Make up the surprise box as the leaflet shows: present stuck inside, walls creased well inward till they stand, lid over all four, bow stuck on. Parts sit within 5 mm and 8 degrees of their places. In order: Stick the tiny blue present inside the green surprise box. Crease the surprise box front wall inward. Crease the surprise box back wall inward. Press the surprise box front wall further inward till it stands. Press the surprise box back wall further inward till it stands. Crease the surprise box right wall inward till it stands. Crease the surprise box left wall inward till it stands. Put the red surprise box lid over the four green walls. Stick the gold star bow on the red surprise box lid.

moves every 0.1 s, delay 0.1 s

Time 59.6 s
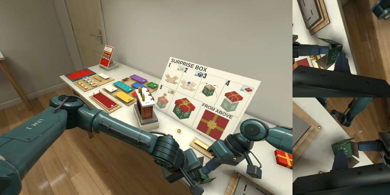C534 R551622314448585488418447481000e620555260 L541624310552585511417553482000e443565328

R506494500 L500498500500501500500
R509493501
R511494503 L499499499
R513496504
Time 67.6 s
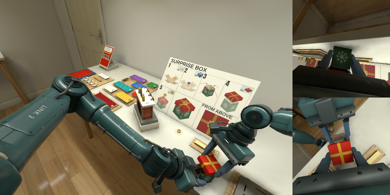C534 R553612314464593490476501597061e619542263 L547622310573567516479500598051e447552331

R492502498
R494501499 L500500500500500500510
R496500499
hold
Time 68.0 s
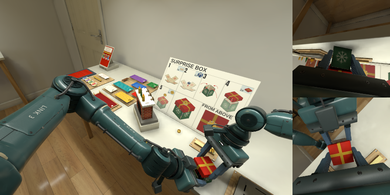C534 R550613313464593490476501597061e618542265 L547622310573567516479500598053e447552331

hold
L499499500
L495495499
L488491498
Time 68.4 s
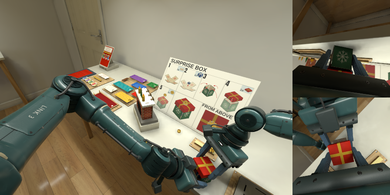C534 R549613313464593490476501597061e618542265 L547622310573567516479500598061e447551331

L479496496500498500500
L474502495500497500500
L481504496
L493502499500499500500
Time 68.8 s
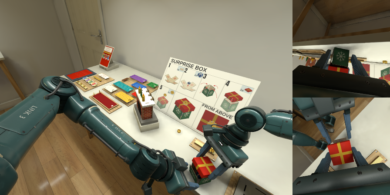C534 R549613313464593490476501597061e618542265 L538621309572567517476500597061e439552331

hold
L501500500500500500469
R500500500
hold
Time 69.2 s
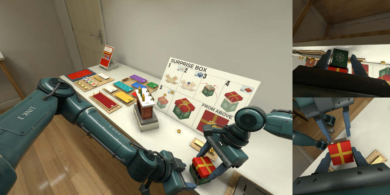C534 R549613313464593490476501597061e618542265 L538621308572567518476500597055e438553330

hold
hold
hold
Le503496501
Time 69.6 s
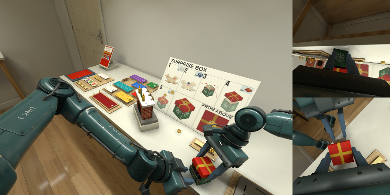C534 R549613313464593490476501597061e618542265 L538621308572567518476500597030e438552330

L504500501
L509500502
L511500503
L510500502
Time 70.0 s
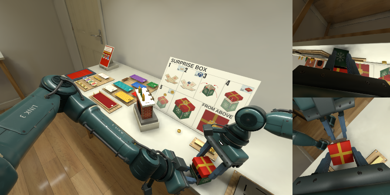C534 R549612313464593490476501597061e618542265 L540621309572567518476500597030e440551331

R500501500501500496500 L506500502
R499502500502500492500
R499503500503500488500e490486511
R500503500504500486500 L500500500
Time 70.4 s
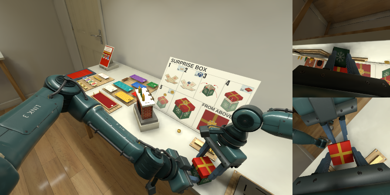C534 R549613313471595492477501597061e617540266 L542621310572567518476500597030e442551331

R502503501503500488500
R505503501502500491500 L499499499
R504503501 L492499498
R502504500 L485496497500500500540
